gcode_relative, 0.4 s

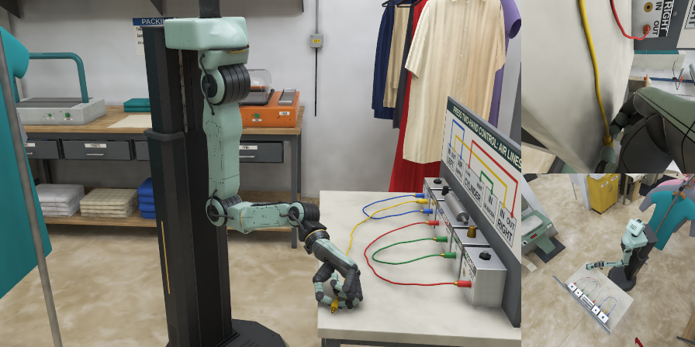R 556 -122 6, 30 -72 -62, 92 39 0, 2, tips 22 41 128, 25 70 130, 8 52 84, -13 49 75. Base. Camera 1097 -962 707, -64 69 -34, 74 67 -2

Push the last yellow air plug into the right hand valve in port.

G91 G1 X11.6 Y19.7 Z24.6 A-1.2 B0.4 C7.7 S0.0
M100 (thumb) -0.9 -5.3 2.8
M100 (index) -1.4 3.8 3.2
M100 (middle) 0.1 0.1 -5.2
M100 (ring) 0.0 1.2 -3.9
